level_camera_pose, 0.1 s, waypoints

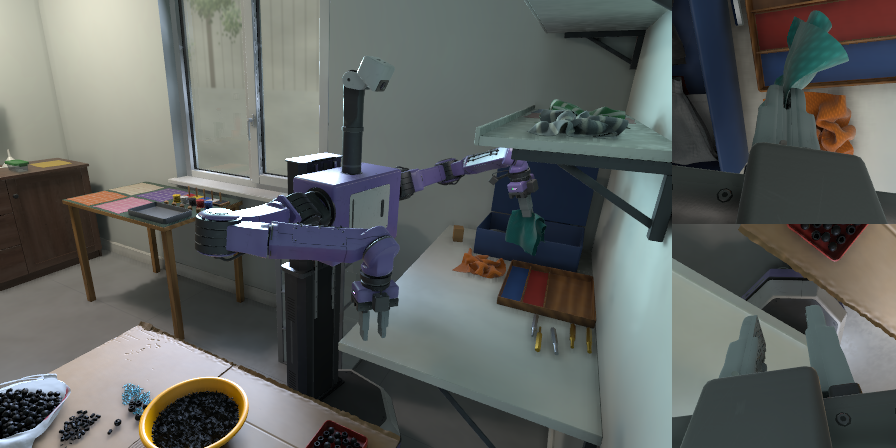R 95 540 801, 1 100 0, -96 0 -27, 33. L 657 407 1317, 35 94 -3, -71 24 -67, 3. Base. Camera 651, 1 33 94, 100 -2 0
R524635450501600500404500473033 L664602579535594497429524433003 B500500500

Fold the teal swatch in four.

R524635450500600500404500473033 L682600596538592503438528427005
